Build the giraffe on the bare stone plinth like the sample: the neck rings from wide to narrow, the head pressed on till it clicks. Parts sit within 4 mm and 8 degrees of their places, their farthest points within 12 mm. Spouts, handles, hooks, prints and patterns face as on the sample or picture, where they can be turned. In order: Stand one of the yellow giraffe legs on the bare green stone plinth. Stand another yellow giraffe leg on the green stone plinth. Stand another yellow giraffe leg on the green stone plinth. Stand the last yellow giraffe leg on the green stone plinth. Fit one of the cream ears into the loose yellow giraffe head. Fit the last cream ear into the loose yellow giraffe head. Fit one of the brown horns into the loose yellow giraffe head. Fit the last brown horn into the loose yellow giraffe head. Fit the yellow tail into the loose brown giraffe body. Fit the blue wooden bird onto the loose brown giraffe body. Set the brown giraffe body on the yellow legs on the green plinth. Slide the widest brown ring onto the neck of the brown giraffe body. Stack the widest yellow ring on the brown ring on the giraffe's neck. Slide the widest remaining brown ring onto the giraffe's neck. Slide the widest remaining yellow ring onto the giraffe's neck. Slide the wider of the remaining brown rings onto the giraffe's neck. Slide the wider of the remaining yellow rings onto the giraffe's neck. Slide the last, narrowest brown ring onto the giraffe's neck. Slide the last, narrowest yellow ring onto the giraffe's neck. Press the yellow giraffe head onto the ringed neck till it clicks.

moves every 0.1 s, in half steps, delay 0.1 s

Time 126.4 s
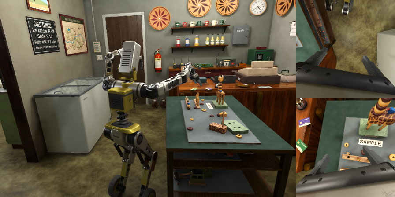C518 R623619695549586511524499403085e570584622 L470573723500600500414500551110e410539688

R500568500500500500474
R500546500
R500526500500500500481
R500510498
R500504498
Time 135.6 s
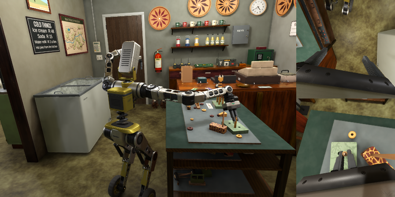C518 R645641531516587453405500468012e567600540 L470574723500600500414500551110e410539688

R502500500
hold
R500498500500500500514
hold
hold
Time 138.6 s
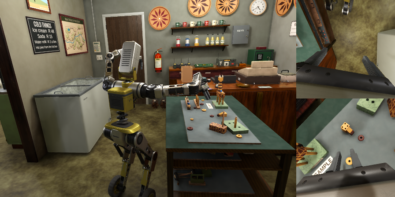C518 R627630628540586469439500421029e582591580 L470573723500600500414500551110e410539688

R479500606502480500503
R481502606500480500500
R481502606500482500500
R478500608500480500500
R479500604500480500500
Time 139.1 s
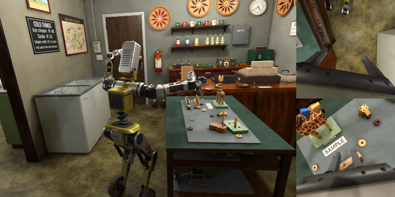C518 R621630658544587476453500412032e579590603 L470573723500600500414500551110e410539688

R482500594502482500500e473488575
R484500581502486498500e474492569
R490498555500490498500e479498549
R493502531500494500500
R498500514
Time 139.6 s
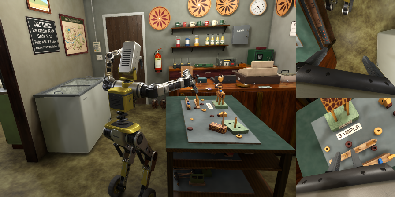C518 R617630679547587482466499406032e573588619 L470573723500600500414500551110e410539688

R499500506502498500503
hold
R502500502
hold
R500500500
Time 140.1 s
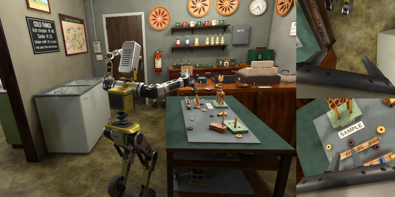C518 R617630680547587484467500406035e572588620 L470573723500600500414500551110e410539688

hold
hold
hold
R500512500
R498526498
R498542498
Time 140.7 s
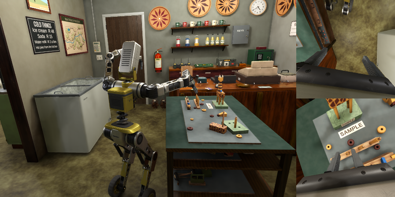C518 R616633680547587484467500406035e573590619 L470573723500600500414500551110e410539688

R501552496
R500544498
R498530498
R498514500
hold
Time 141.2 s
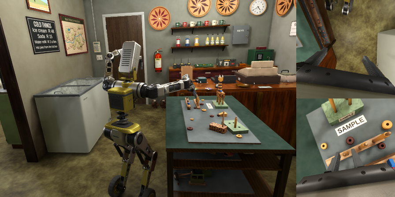C518 R616643679547587484467500406035e574594618 L470573723500600500414500551110e410539688

hold
R500500500498500500465
hold
R500500500500500500500
hold
R500498500
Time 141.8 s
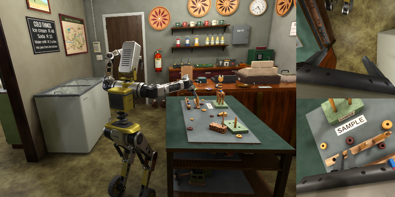C518 R616643679547587483467500406012e574594619 L470573723500600500414500551110e410539688

R500490500
R500480500
R500470500
R500464500
R500456500
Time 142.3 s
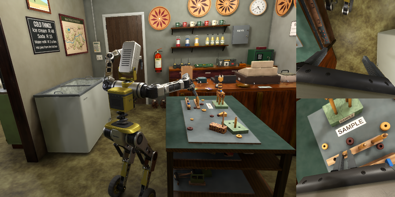C518 R616638679547587483467500406012e573591619 L470573723500600500414500551110e410539688

R503454494
R514464474500502500500
R527478449
R541490427
R547500410500502500500
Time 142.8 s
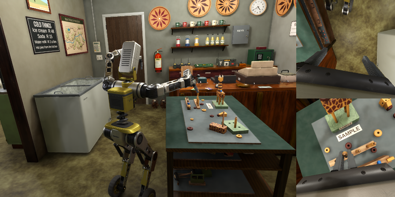C518 R620629672547587483466500406012e577588609 L470573723500600500414500551110e410539688

R548504402
R546504402
R543504401500502500500
R541504399
R539502397498502500500
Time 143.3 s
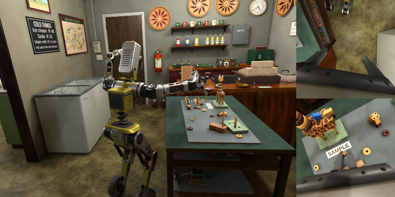C518 R633630645547587483465500407012e582591585 L470573723500600500414500551110e410539688

R537502396
R533504398500502500500
R531504395
R529504395500502500500
R525504395
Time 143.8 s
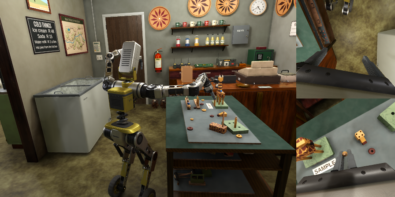C518 R643631616546587482463500407012e579594564 L470573723500600500414500551110e410539688

R523504394500502500500
R522504392
R518504391498502500500
R514504391498502500500
R513504393
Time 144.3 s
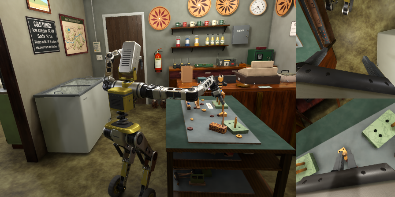C518 R648632587546587481462500408012e571597546 L470573723500600500414500551110e410539688

R511504393500502500500e468520453 Le500500500
R508502402
R506502416500502500500
R504502442
R503502468
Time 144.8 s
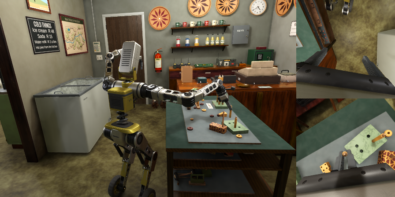C518 R651632560546587480461500408012e564601536 L470573723500600500414500551110e410539688

R500500484
R501500492
R500500498
hold
hold
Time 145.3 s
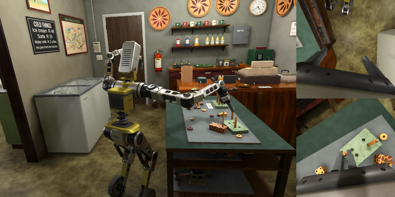C518 R651633557546587480460500408012e564601536 L470573723500600500414500551110e410539688

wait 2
R501502490
R503506480
R502510470
R503514466
R501514476
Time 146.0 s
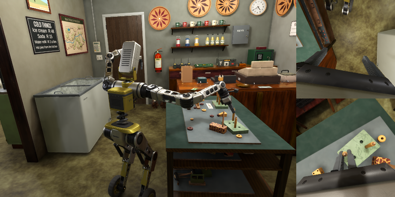C518 R652635551546587480460500408012e562602534 L470573723500600500414500551110e410539688

R501514492
R500514500
R500514500
R500516500
R500518500
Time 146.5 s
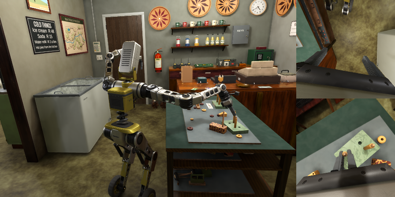C518 R652638550546586480460500408012e561602533 L470573723500600500414500551110e410539688

R500522498
R503526496502500502500e498510500
R503526496
R503524494502502502500
R503522494
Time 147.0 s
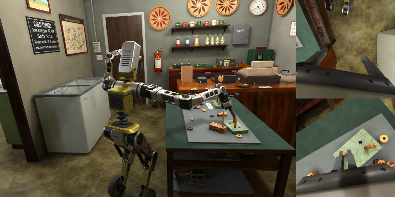C518 R652641550546586481460501408012e561603533 L469573723500600500414500551110e410539688

hold
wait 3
R503514496
R500508498500500502500
R500502500
R500498502
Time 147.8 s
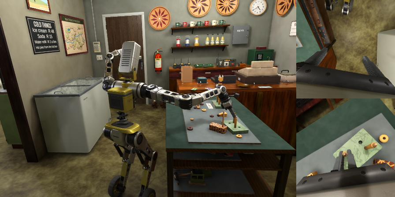C518 R652641550546587480460501408012e561603533 L470573723500600500414500551110e410540688

hold
R500498502500500500514
hold
hold
hold
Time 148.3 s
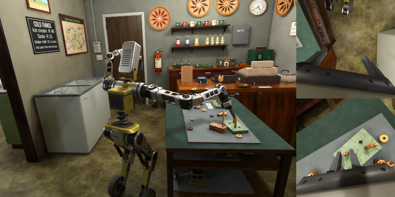C518 R652641550546587480460500408026e561603533 L470573723500600500414500551110e410539688

R498498500
R496490501
R494478501
R492462503
R489452508
R485458522
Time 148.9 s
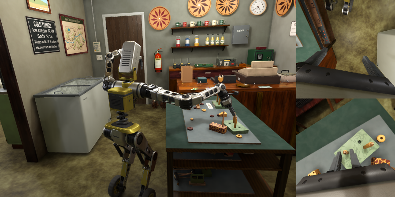C518 R650634551546587480460500408026e561602533 L470573723500600500414500551110e410539688

R482472540
R479488564
R476498583500498500500
R472502595
R472502599500498500500
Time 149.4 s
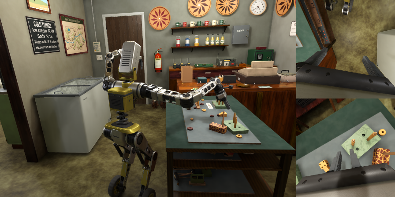C518 R644629567546587481461500408026e564600536 L470573723500600500414500551110e410539688

R471502601
R469502601500498502500
R469502601
R469502601500498500503
R471502601
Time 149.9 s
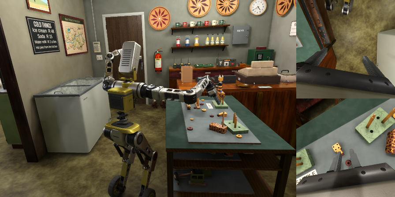C518 R636629595546587481462500407026e572597548 L470573723500600500414500551110e410539688

R472500599500498500500
R470500599e525482566
R469502601502496500500e523478568
R471500601
R472500599
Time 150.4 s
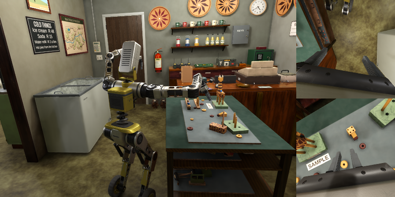C518 R628630622547586482465500407029e580592567 L470573723500600500414500551110e410539688

R470502599500498502500
R469502601500498500503
R471502601500498500500
R472500599
R473500589500498500500
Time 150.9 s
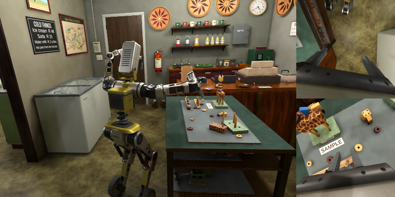C518 R620630650547587482465500406032e581590592 L470573723500600500414500551110e410539688

R477502574
R485502548502498500500
R492500527
R498500514
R499500508
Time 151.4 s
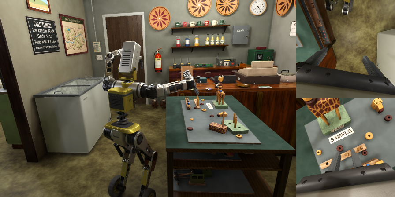C518 R615630665547587483467500406032e579589603 L470573723500600500414500551110e410539688

hold
hold
hold
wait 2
R500512500
R500526498
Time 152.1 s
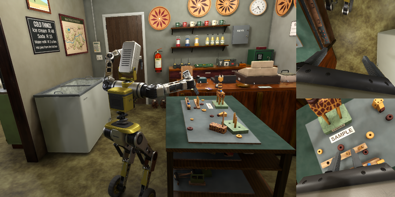C518 R615631665547587484467500406032e579589603 L470573723500600500414500551110e410539688

R500542498
R498552498
R498546498
R500530500
R500514500
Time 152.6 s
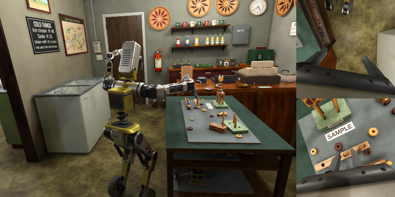C518 R615642665547587484467500406032e580594602 L470573723500600500414500551110e410539688

hold
hold
R500500500500500500468
hold
hold
hold
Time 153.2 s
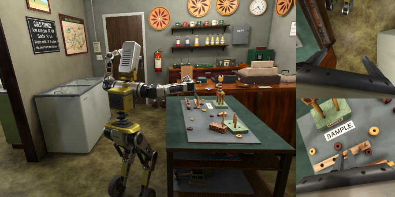C518 R615643665547587484467500406012e580594602 L470573723500600500414500551110e410539688

R500498500
R500490500
R500482500
R500474500
R502468498
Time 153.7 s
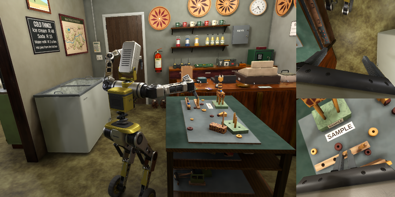C518 R615639665547587484467500406012e580593602 L470573723500600500414500551110e410539688

R506468487
R514474472e504482472
R529480450
R541484429
R546486416498498500500
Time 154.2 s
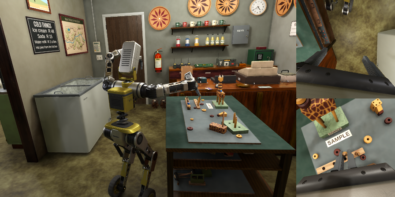C518 R621633654547587484467500406012e581590593 L470573723500600500414500551110e410539688

R549486410
R548486408
R546484408
R542484407
R536484404
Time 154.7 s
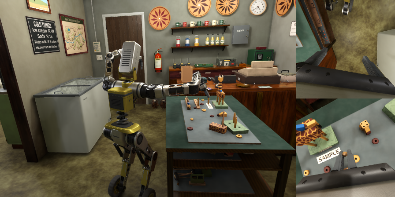C518 R634628629547587484468500405012e581592572 L470573723500600500414500551110e410539688

R528484401
R520484400
R513484399500498500500
R505486398
R501486397
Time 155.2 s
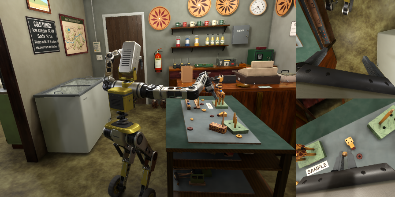C518 R638624601547587484469500405012e574596552 L470573723500600500414500551110e410539688

R501488397
R503494397
R505504398e461530450
R508518400e460528452
R512528405500498500500e460522456
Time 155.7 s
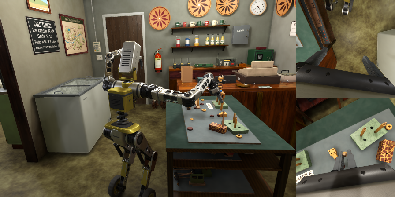C518 R640624573547587485469500405012e564602536 L470573723500600500414500551110e410539688

R512534415e465518465
R512536433
R510528457
R505516477
R501508490
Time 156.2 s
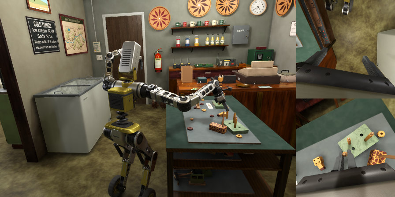C518 R642632557547587485470500405012e557605530 L470573723500600500414500551110e410539688

R501504496
hold
R500500498
hold
hold
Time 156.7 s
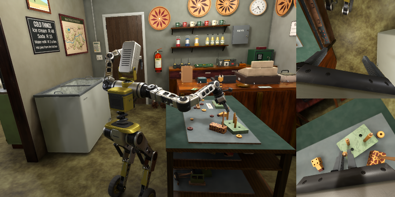C518 R642632557548587485470500405012e557605529 L470573723500600500414500551110e410539688

hold
R503502490
R505504479
R507510469
R507512467
R505514477
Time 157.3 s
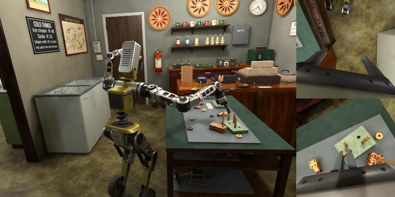C518 R644634551547587485470500405012e555606528 L470573723500600500414500551110e410539688

R503514492
R500516498
R500516500
R500516500
R500518500e498510500
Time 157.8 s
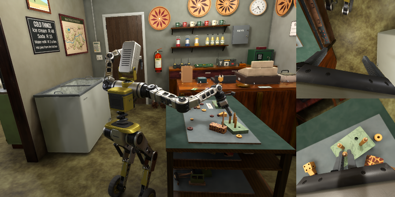C518 R644637549548586485470500405012e554606527 L470573723500600500414500551110e410539688

R500524498
R503526496
R503524494
R503524494499502504500
R503522494
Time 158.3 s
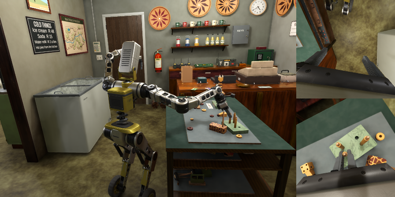C518 R644641549548586485470500405012e554607527 L469573723500600500414500551110e410539688

hold
hold
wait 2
R501514496500500502500
R500508498
R500502500500500500500
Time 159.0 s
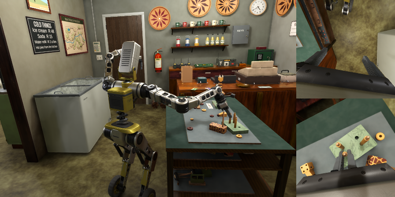C518 R644641549548587485470500405012e554607527 L470573723500600500414500551110e410540688

R500500500
R500498500
R500498500500500500514
hold
hold
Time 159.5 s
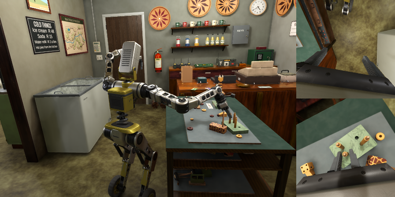C518 R644641549548586485470500405026e554607527 L470573723500600500414500551110e410539688

hold
R500498502
R496488501
R493476503
R489460505
R486450510
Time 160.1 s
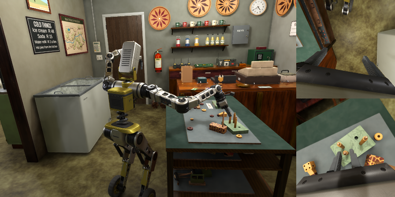C518 R643635550548586485470500405026e554606527 L470573723500600500414500551110e410539688

R484460526500498500500e509500507
R481476548500496500500
R477492574500492500500
R474500593500490502500
R473502603500488502500
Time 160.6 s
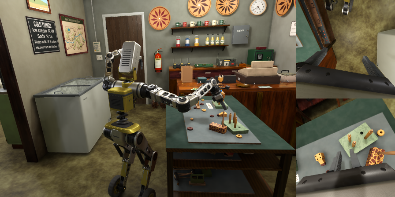C518 R637629566549587488475500403026e557605530 L470573723500600500414500551110e410539688

R470502607500488500500
R470502607500488500500
R470502609500488500503
R470502609500488500500
R470500607500488500500
